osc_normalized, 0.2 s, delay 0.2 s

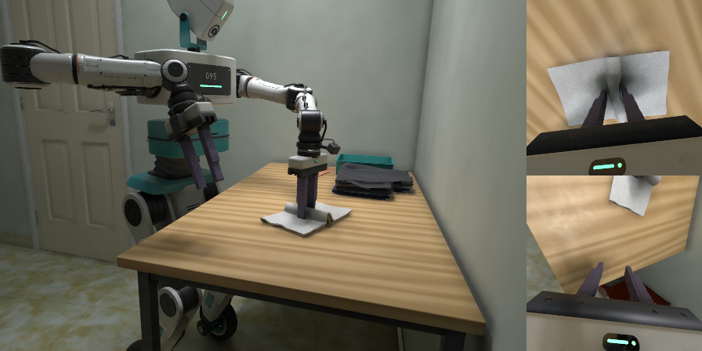R 434 -300 931, 42 0 -91, 91 0 42, 51. L 533 -13 799, 0 0 -100, -7 -100 0, 35. Base. Camera 997 -857 1120, -58 79 -22, 80 59 2

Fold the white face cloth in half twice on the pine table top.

[0.000, 0.000, 0.000, 0.000, 0.000, 0.000, 0.20, 0.002, -0.003, 0.004, -0.003, -0.004, 0.001, 0.63, 0.000, 0.000, 0.000]
